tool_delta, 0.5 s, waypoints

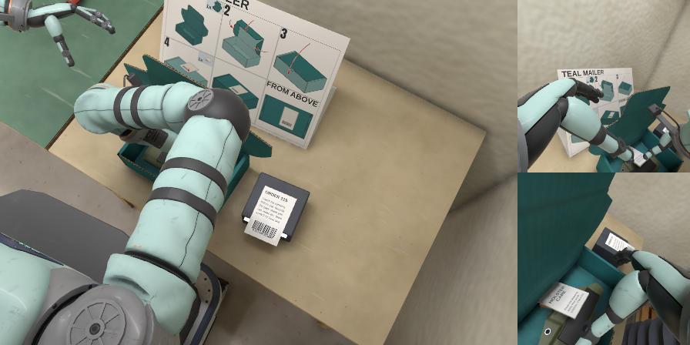R -167 902 373, 9 96 25, 85 5 -52, 81, tips 13 -31 89, 18 110 89, 4 111 91. L -317 751 514, 64 49 -59, -69 5 -72, 81, tips 13 10 103, 18 -89 104, 3 -90 105. Camera 1050, 1 95 32, 100 -1 0

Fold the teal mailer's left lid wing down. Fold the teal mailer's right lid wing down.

R500500500t501501500i500499500m500500499 L473511527433419624500t500500500i500500500m500500500
